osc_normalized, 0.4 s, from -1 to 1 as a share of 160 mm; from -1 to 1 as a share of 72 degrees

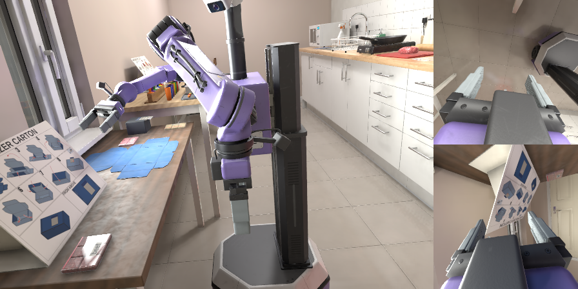R 589 106 211, 40 82 -42, -91 41 -7, 94. L 78 613 134, 0 0 -100, 0 -100 0, 94. Base. Camera 65 1115 453, 8 -94 -33, -99 -4 -12

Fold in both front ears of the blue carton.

[-0.357, -0.210, 0.638, 0.241, -0.417, 0.184, -1.00, 0.000, 0.000, 0.000, 0.000, 0.000, 0.000, -1.00, 0.000, 0.000, 0.000]
